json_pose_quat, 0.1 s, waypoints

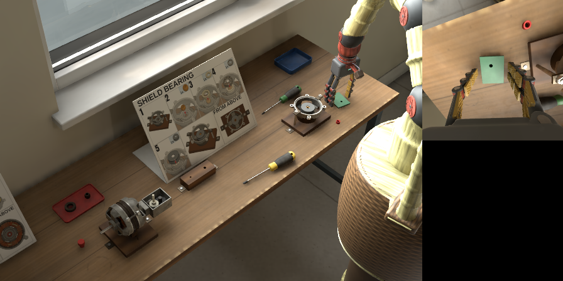R 468 -451 24, 1 -1 -100, 40 92 0, 74. Base. Camera -206 1173 1493, 44 -55 -71, -78 -62 0
{"arm": {"position": [0.468, -0.451, 0.024], "rotation": [0.005, 0.203, 0.979, -0.003], "gripper": 0.074}, "base": [0.000, 0.000, 0.000]}

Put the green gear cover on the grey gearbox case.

{"arm": {"position": [0.468, -0.451, 0.023], "rotation": [0.002, 0.199, 0.980, -0.001], "gripper": 0.034}}
